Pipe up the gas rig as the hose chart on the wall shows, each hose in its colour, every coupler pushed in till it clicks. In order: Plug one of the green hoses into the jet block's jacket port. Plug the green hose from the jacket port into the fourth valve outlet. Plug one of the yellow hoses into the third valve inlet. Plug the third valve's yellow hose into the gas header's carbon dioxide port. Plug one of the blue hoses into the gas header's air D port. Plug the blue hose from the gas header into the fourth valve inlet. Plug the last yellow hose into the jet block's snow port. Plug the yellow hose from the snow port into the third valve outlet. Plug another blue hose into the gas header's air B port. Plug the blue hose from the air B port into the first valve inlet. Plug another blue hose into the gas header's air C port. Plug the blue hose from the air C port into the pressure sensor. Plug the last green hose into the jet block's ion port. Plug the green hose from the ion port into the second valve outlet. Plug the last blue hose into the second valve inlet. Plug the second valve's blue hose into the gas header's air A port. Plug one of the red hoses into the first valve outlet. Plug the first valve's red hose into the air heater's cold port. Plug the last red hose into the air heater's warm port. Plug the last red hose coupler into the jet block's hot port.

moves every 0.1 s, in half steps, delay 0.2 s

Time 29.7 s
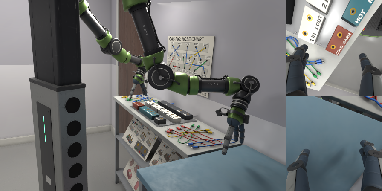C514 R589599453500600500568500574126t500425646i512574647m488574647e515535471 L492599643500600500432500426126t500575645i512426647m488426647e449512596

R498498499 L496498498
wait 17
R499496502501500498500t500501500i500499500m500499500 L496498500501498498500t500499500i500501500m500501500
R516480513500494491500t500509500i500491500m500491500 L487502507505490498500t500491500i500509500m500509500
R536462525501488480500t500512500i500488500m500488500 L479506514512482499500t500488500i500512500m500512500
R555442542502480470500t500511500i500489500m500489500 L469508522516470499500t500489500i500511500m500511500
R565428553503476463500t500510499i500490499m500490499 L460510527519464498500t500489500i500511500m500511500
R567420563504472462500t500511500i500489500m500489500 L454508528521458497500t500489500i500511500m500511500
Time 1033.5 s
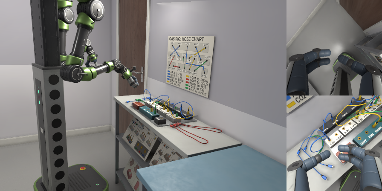C514 R491583647569573497483512402016t500483630i512516631m488516631e399550562 L388570744489594531590523463016t500517630i512484631m488484631e346556666

R476498542502488501500 B505499476
R477500540502488501500 B505499476
R478500538500488500500 B504500477
R479500537500488500500 B504500478
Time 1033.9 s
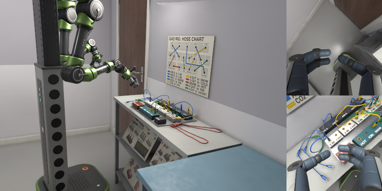C514 R491583647569573497483512402016t500483630i512516631m488516631e400551561 L397570744491594532588523458016t500517630i512484631m488484631e350556668

R478498534500490500500 B504499480
R479498532500490500500 B504499482
R484500528500492500500 B503499484
R485500524500492500500 B503500486
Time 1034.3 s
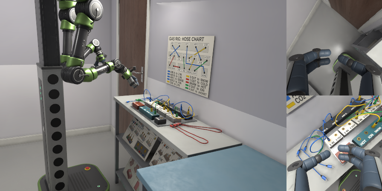C514 R491583647569573497483512402016t500483630i512516631m488516631e401552560 L407570743493594533585523452016t500517630i512484631m488484631e356556670

R487500520502494501500 B503500488
R489498517502494501500 B502500490
R493498514 B501500493
R494498508 B501500496
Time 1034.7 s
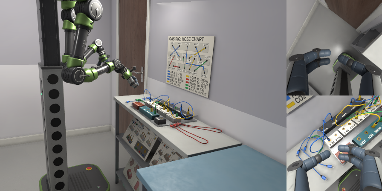C514 R491583647568573497483512402016t500483630i512516631m488516631e402552560 L413570742495594533583523449016t500517630i512484631m488484631e358556671

R495498504
hold
hold
hold
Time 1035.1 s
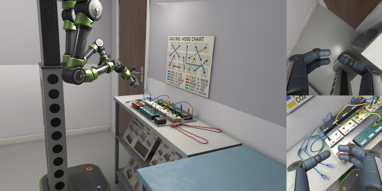C514 R491583647568573498484512402016t500483630i512516631m488516631e402552560 L414570742495594533582523448016t500517630i512484631m488484631e359556672

R497474505494496495500
R496448512488490489500
R494428524474480480500
R493422532464472473500
R491428540458466467500
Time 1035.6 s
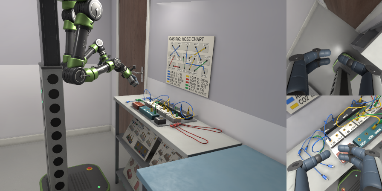C514 R491578649571570497487509401016t500483630i512516631m488516631e404553561 L414570742495594533582523448016t500517630i512484631m488484631e359556672

R492434543456462467500
R490444542456460467500
R492448543458456467500
R493456539460454468500
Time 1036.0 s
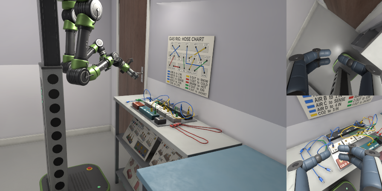C514 R490567654581558497503490401016t500483630i512516631m488516631e408554563 L414570742495594533582523448016t500517630i512484631m488484631e359556672

R494462538462452469500
R495470536463454468500
R498474535462454465500
R500480536461456462500
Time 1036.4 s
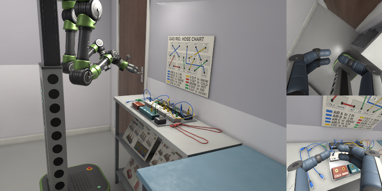C514 R489559661590542507523465409016t500483630i512516631m488516631e410555566 L414570742495594533582523448016t500517630i512484631m488484631e359556672

R501484534462458460500
R503488533462462460500
R503490533461462458500
R504492531461464458500
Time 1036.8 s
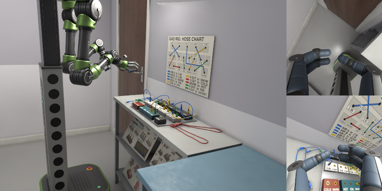C514 R489555668594527523534440427016t500483630i512516631m488516631e411555566 L414570742495594533582523448016t500517630i512484631m488484631e359556672

R504494531459464457500
R507496530460464459500
R509498531458462459500
R510500530459460461500
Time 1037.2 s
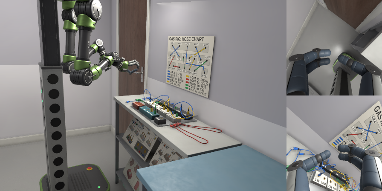C514 R490553674591509540529416453016t500483630i512516631m488516631e411555568 L414570742495594533582522448016t500517630i512484631m488484631e359556672

R510502530459458461500
R510504530460458464500
R510504530460456464500
R511504531461456467500
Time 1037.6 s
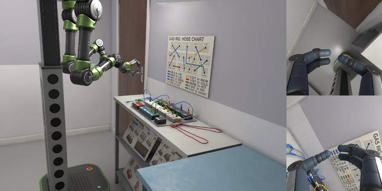C514 R492553679583502556518404477016t500483630i512516631m488516631e411556569 L414570742495594533582522448016t500517630i512484631m488484631e359556672

R512506529461454467500
R514506530463452468500
R515508528464452466500
R515510528465450467500
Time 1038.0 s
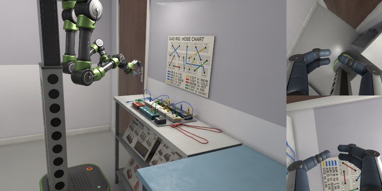C514 R494555686564503577499400504016t500483630i512516631m488516631e411556575 L414570742495594533582522448016t500517630i512484631m488484631e359556672

R515512528465450467500
R515512528465450467500
R515514528465450467500
R515516528465450467500
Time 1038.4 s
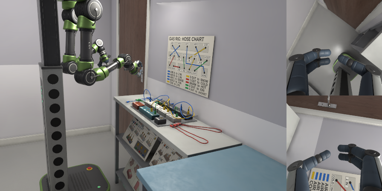C514 R496556690544508589480404519016t500483630i512516631m488516631e414557580 L414570742495594533582522448016t500517630i512484631m488484631e359556672

R517520529467450468500
R519522530467448468500
R519526530467448468500
R519530530470448467500
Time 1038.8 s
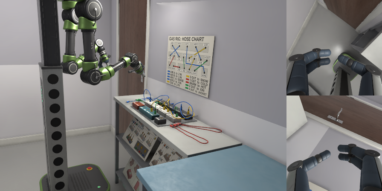C514 R498559695520520596456414527016t500483630i512516631m488516631e421557587 L414570742495594533582522448016t500517630i512484631m488484631e359556672

R520534531470448467500
R520542531470448467500
R523548530470448467500
R526560529470446467500
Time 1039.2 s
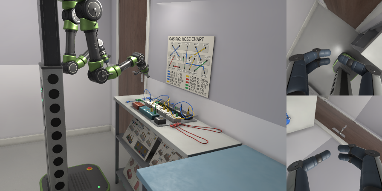C514 R500565701497535594434429524016t500483630i512516631m488516631e430556596 L414570742495594533582522448016t500517630i512484631m488484631e359556672

R530572529473446466500
R533590528473448466500
R534606526474448467500
R533616524473450468500
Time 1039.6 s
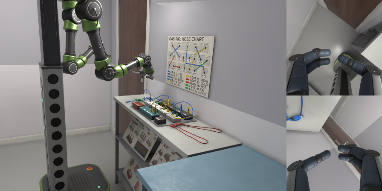C514 R505576706476555580414449509016t500483630i512516631m488516631e442552607 L414570742495594533582522448016t500517630i512484631m488484631e359556672

R531622523475452469500
R528626519477454470500
R523626516479456471500
R517608511483462476500
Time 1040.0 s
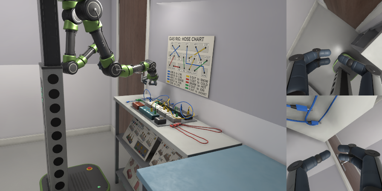C514 R510593710467568565408463492016t500483630i512516631m488516631e449548613 L414570742495594533582523448016t500517630i512484631m488484631e359556672

R511586505488472480500
R504552502493484487500
hold
hold
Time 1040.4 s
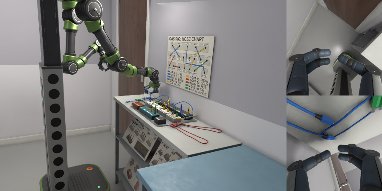C514 R513612712463579549407474473016t500483630i512516631m488516631e457541622 L414570742495594533582523448016t500517630i512484631m488484631e359556671

R499500497
hold
hold
hold
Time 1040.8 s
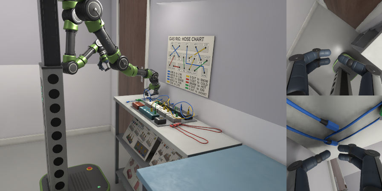C514 R513616712464581547407476471016t500483630i512516631m488516631e458540623 L414570742495594533582522448016t500517630i512484631m488484631e359556671

hold
R497512496500496500500
R494524495500492500500
R496528495
R497522496
R499512497
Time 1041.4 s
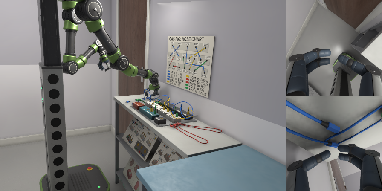C514 R513618712463581546408476469016t500483630i512516631m488516631e459539624 L414570742495594533582522448016t500517630i512484631m488484631e359556671

hold
hold
hold
hold
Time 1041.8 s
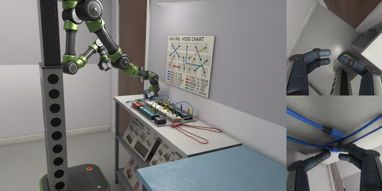C514 R513620712463581546408476468015t500484629i512516631m488516631e460537625 L414570742495594533582522448016t500517630i512484631m488484631e359556671

hold
Rt500503501i500496500m500497500
Rt500504501i500495500m500495500
R496502498t500505500i500495500m500495500
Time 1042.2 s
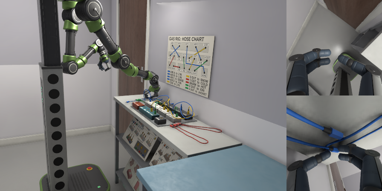C514 R513620712463581546408476468015t500484629i512516631m488516631e460537625 L414570742495594533582522448016t500517630i512484631m488484631e359556671

Rt500505500i500495500m500495500
Rt500499500i500500499m500495500
Rm500495500
Rt500498500m500495500
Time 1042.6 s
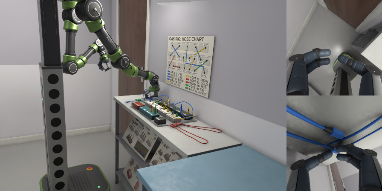C514 R513621712463581546408476468007t500488629i512513632m488511631e460537625 L414570742495594533582522448016t500517630i512484631m488484631e359556671

Rm500495500
Rm500495500
Rm500495500
Rt500501500i500499500m500500499
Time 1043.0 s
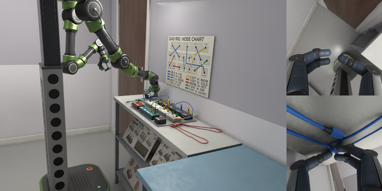C514 R513621712463581546408476468005t500487629i512513630m488505630e460537625 L414570742495594533582522448016t500517630i512484631m488484631e359556671

Rt500503499i500497499m500499499
Rt500505497i500496498m500499498
hold
Rt500504498
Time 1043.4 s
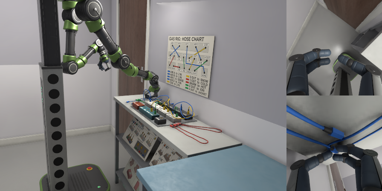C514 R513621712463581546408476468003t500488629i512513630m488503630e460537625 L414570742495594533582522448016t500517630i512484631m488484631e359556671

R499500497
Rm500499500
hold
hold
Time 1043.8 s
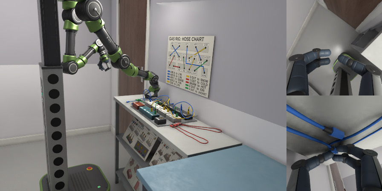C514 R513621712463581546409476468000t500490628i512513630m488501629e460537625 L414570742495594533582522448016t500517630i512484631m488484631e359556671

hold
hold
hold
R497498496
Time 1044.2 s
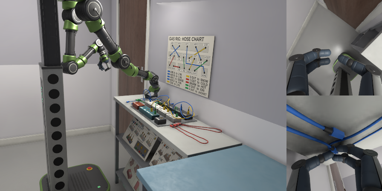C514 R513621712463581546408476468000t500490628i512513630m488501629e461537626 L414570742495594533582522448016t500517630i512484631m488484631e359556671

R497492496
R497484496
R498472499
R498466499
R500472500
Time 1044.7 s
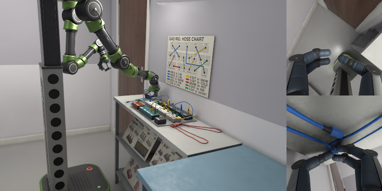C514 R513620712463581545408476468000t500490628i512513630m488501629e460538625 L414570742495594533582522448016t500517630i512484631m488484631e359556671

R498484499
R498492499
hold
hold
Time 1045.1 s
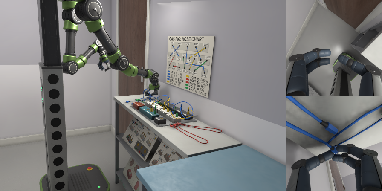C514 R513616712463581546408476468000t500490628i512513630m488501629e458539624 L414570742495594533582522448016t500517630i512484631m488484631e359556671

hold
R499480493502502501500t500504498i500495498m500498499 L509492491495502493500t500495500i500505500m500505500
R499462488505506503500t500506497i500492497m500496498 L522484484491506487500
R499440479508512506500t500507496i500492496 L540482473493524478500t500495500i500505500m500505500
R498428472512514511500i500491496m500496498 L554484465498542477500t500495500i500505500m500505500
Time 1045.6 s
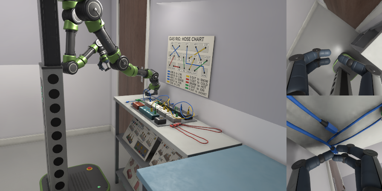C514 R513616712463581546408476468000t500490628i512513630m488501629e458540623 L414570742496595532582522448014t500516630i512485631m488485631e359556672

R500420464513516514500m500496498 L561490459506556476500t500495500i500505500m500505500
R503420459515516514500 L562494458512562477500t500495500i500505500m500505500
R506422454515516514500i500491495 L562500458515564479500t500499499i500501499m500501499
R506424449516514517500t500506497 L566504455515564479500t500497498i500503499m500503499
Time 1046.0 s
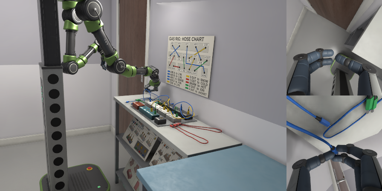C514 R513605708463576553407473473000t500492627i512512631m488499628e454545617 L422567737512595530573511433001t500510630i512491631m488491631e359556672

R508426445516514517500 L577512450509564478500t500494496i500505497m500505497
R511430443518514518500 L589520444501564476500t500491494i500507496m500507496
R514436437518516518500 L599526438492562476500t500492495
R517438437520516519500 L603534434484560478500t500497499i500502499m500502499
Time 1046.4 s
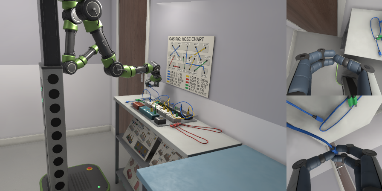C514 R514591700462567564408467480000t500492627i512512631m488499628e450549608 L436568729537589527542510410000t500505628i512495629m488495629e357556672

R517442432519518521500 L606538433480556481500t500502502i500499501m500499501
R518444433520516519500 L606544433480554483500
R517452441516514517500i500490494 L604548432478550486500t500501501
R513462453513510514500 L604552432479548489500i500501500
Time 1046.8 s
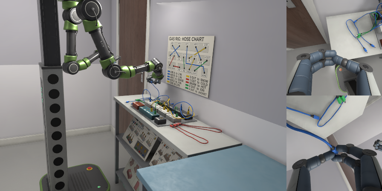C514 R517581690462555574410459485000t500492627i512512631m488499628e448551602 L453574718553585505510500401000t500504628i512495630m488495629e363557679

R507476472 L603556431479548489500
R503490486504504505500 L602558433479546492500m500501500
L598564431481544493500t500499500
L595568432482542495500
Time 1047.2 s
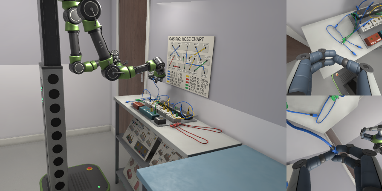C514 R520575683463548580412454487000t500492627i512512631m488499628e448552599 L469581708556581483486490402000t500505628i512495630m488495630e371557686

L587576430484538496500
R496498498 L583580430486534497500
Rt500505498 L574588430488526496500
L566590433489518495500
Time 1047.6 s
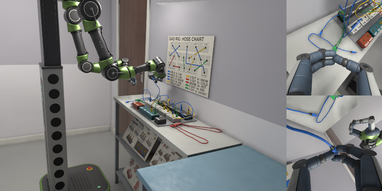C514 R520575682463547580413453487000t500492627i512512631m488499628e447552599 L485593696552576462462481410000t500505629i512495630m488495630e386555693

L550584442492512494500
L533568454494508495500
L516542472
L505520487
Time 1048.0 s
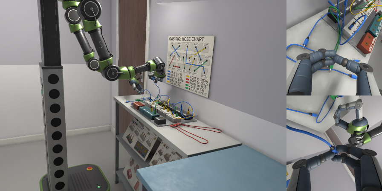C514 R520575682463547580413453487000t500492627i512512631m488499628e447552599 L497607685548572450450476417000t500505629i512495630m488495630e400550696

hold
hold
Ri500489493
hold
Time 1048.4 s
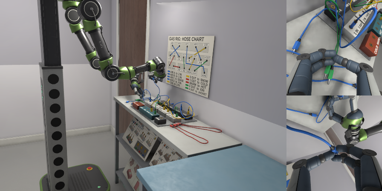C514 R520575682463547580413453487000t500492627i512512631m488499628e447552599 L499613681548571448448475418000t500505629i512495630m488495630e404548696

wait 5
R498498499
hold
hold
L499502488
L501508476
L501512467499502502500
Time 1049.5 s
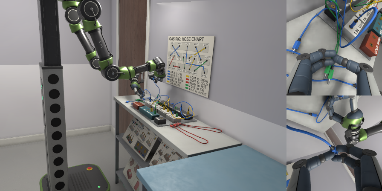C514 R520575682463547580413453487000t500492627i512512631m488499628e447552599 L499613681548571448448475418000t500505629i512495630m488495630e404548696

L502514465
L503518468497502501500
L503522472497502501500
L501520480
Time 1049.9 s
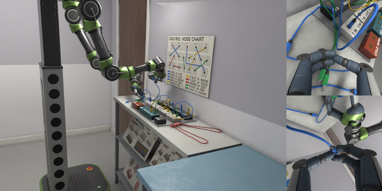C514 R520575682463547580413453487000t500492627i512512631m488499628e447552599 L499615676547571447448474419000t500505629i512495630m488495630e406548695

L500514491t500498499i500502499m500502499
Rt500505499i500489492 L499510497t500494496i500505497m500505497
L498508499t500492494i500507496m500507496
L496506500
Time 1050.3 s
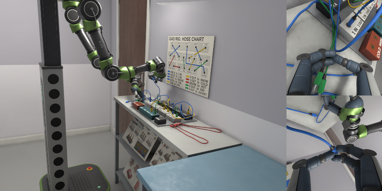C514 R520575682463547580413453487000t500492628i512512631m488499628e447552599 L500618674546570446447474419000t500504628i512496630m488496630e408547695

Lt500494496
hold
L496502498
Lt500494496
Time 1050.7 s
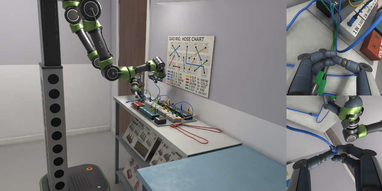C514 R520575682463547580413453487000t500491629i512512631m488499629e447552599 L500619674547571447447474419000t500503627i512497629m488497629e409546695

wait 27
R498496499
R496486498508502502500t500507496i500487491m500495497 L496504498t500493495i500506496m500506497
R496470498515504505500t500508496m500494497 L496506498t500492495i500507496
R495454497525506508500
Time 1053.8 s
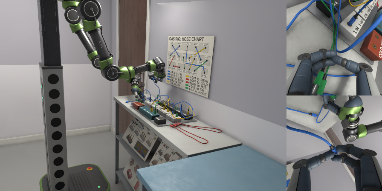C514 R520574682463547580413453487000t500491629i512512631m488499629e447552599 L500619674547571447447474419000t500503627i512497629m488497629e409546695

R495442497533506510500
R493434496539508511500 Lm500506497
R494432495542508510500
R493430496542508510500
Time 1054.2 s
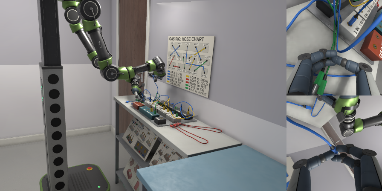C514 R519567682464533587414451483000t500492628i512512631m488498629e445553596 L500619674547571447447474419000t500502627i512498629m488498628e409546695

R492430498543508508500
R492432498543508508500t500506497m500496497
R491432500542510506500t500504499i500488492m500497498
R491430500542510506500t500503500i500490493m500499499
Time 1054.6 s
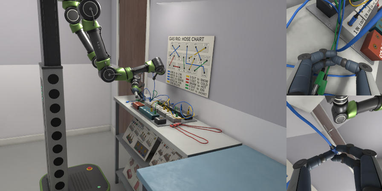C514 R518555682467510594416452476000t500492628i512512631m488498629e442554594 L500619674547571447447474419000t500502627i512498629m488498628e409546695

R491430500540508505500t500502500i500491495
R493430501538506504500m500499499
R492430503534506504500t500504498i500493496
R492430503532506503500t500505497
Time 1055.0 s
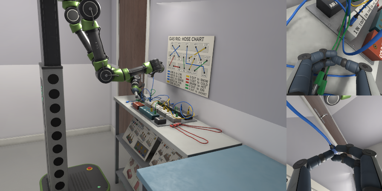C514 R517543682472487595416455469000t500490630i512510630m488499629e438555593 L500619674547571447447474419000t500502627i512498629m488498628e409546695

R492430503531504505500
R492430503529504504500
R492430503529502504500
R492430503528502503500
